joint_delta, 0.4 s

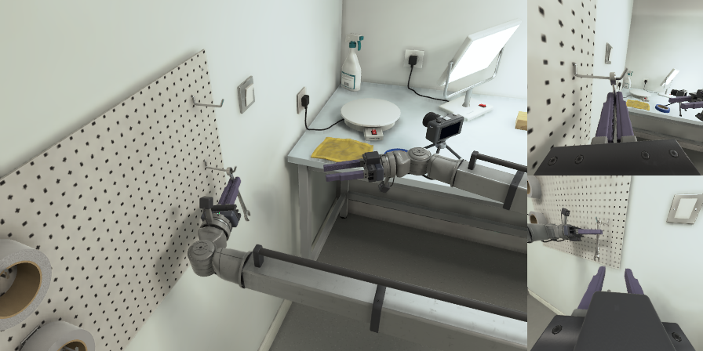R joints 7 59 103 83 -39 -85, 810 -113 1097, 84 53 -7, 53 -85 0, 36. L joints 9 233 237 96 -81 101, 983 81 1140, 31 -95 11, -94 -28 20, 4. Torso joints 626. Camera 438 744 1765, 46 -67 -58, -85 -52 -7

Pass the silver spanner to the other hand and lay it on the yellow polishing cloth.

L500496496509483626496
